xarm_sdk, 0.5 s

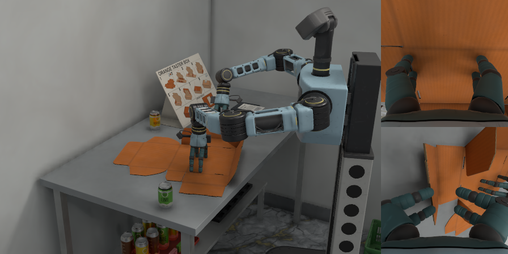R 454 -229 74, 0 46 -89, -1 89 46, 32, tips 19 -24 109, 19 25 109, -19 25 109, -19 -24 109. L 500 53 14, 0 0 -100, 1 -100 0, 112, tips 19 66 131, 19 -66 131, -19 -66 131, -19 66 131. Base. Camera 163 1829 922, 19 -90 -38, -98 -20 0
right.set_servo_cartesian([454.2, -229.4, 74.0, 152.6, 0.2, -179.4])
right.set_gripper_position(247)
right.move_thumb(18.5, -23.7, 108.9)
right.move_index(18.6, 24.9, 109.4)
right.move_middle(-18.6, 24.8, 109.1)
right.move_ring(-18.6, -23.9, 108.8)
left.set_servo_cartesian([500.0, 53.4, 14.3, -179.9, -0.2, 0.8])
left.set_gripper_position(850)
left.move_thumb(18.6, 66.4, 130.8)
left.move_index(18.6, -65.8, 131.0)
left.move_middle(-18.6, -65.8, 131.4)
left.move_ring(-18.6, 66.3, 131.1)
base.move(0.0, 0.0, 0.0)

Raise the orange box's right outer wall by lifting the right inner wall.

right.set_servo_cartesian([455.7, -262.7, 38.0, 148.4, 0.1, -179.5])
right.set_gripper_position(262)
right.move_thumb(18.5, -25.1, 110.4)
right.move_index(18.6, 25.1, 108.8)
right.move_middle(-18.6, 25.1, 109.2)
right.move_ring(-18.6, -25.1, 110.0)
left.set_servo_cartesian([499.6, 53.3, 3.5, -180.2, -0.2, 0.7])
left.set_gripper_position(770)
left.move_thumb(18.5, 63.8, 132.1)
left.move_index(18.6, -60.6, 133.0)
left.move_middle(-18.6, -56.7, 134.1)
left.move_ring(-18.6, 60.7, 133.0)
